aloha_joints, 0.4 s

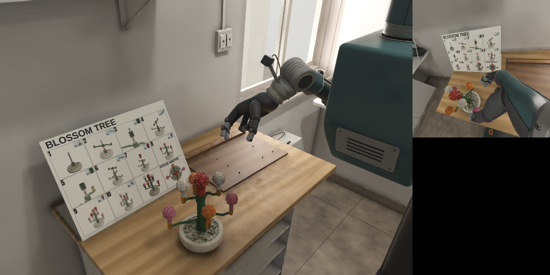R joints 29 40 -45 142 42 -79 98, 361 42 288, -18 73 -66, 95 -4 -31, 75, tips 15 2 125, 24 93 126, 6 92 126, -10 40 66, -21 39 59. Torso joints 816. Camera -97 619 703, 61 -61 -50, -70 -71 1
[0.509, 0.693, -0.783, 2.486, 0.738, -1.371, 1.711, 0.79, 0.015, 0.002, 0.125, 0.024, 0.093, 0.126, 0.006, 0.092, 0.126, -0.010, 0.040, 0.066, -0.021, 0.039, 0.059, 0.816]

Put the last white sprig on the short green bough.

[0.509, 0.693, -0.784, 2.486, 0.738, -1.372, 1.711, 1.00, 0.016, -0.012, 0.123, 0.024, 0.106, 0.124, 0.006, 0.106, 0.125, -0.010, 0.040, 0.065, -0.021, 0.039, 0.059, 0.816]
